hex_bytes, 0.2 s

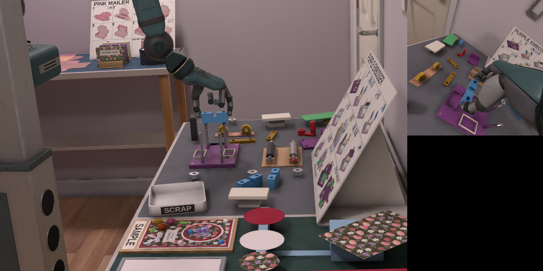R -8 478 1725, 6 98 19, 99 -3 -13, 43, tips 15 7 124, 15 86 125, 6 45 63. Base. Camera 591, -2 30 95, 100 8 0

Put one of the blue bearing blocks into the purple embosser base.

7EF7F985B800800800B56800800800800800800800800800800800800
